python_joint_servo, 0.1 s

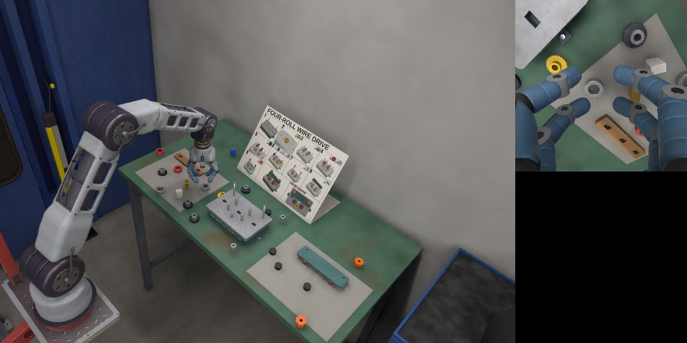R joints -6 31 89 0 61 -135, 888 68 115, -1 0 -100, -78 63 1, 30, tips 18 -26 146, 18 20 146, -18 20 146, -18 -20 146. Torso joints 378. Base. Camera 125 -819 1156, 59 48 -65, 69 -72 9
arm.servo_j([-0.112, 0.543, 1.546, 0.005, 1.058, -2.349])
arm.gripper.move(0.030)
arm.move_thumb(0.018, -0.026, 0.146)
arm.move_index(0.018, 0.020, 0.146)
arm.move_middle(-0.018, 0.020, 0.146)
arm.move_ring(-0.018, -0.020, 0.146)
torso.move(0.378)
base.move(0.000, 0.000, 0.000)

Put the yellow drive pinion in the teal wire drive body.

arm.servo_j([-0.081, 0.646, 1.453, 0.011, 1.037, -2.478])
arm.gripper.move(0.021)
arm.move_thumb(0.018, -0.018, 0.144)
arm.move_index(0.018, 0.012, 0.143)
arm.move_middle(-0.018, 0.012, 0.143)
arm.move_ring(-0.018, -0.012, 0.143)
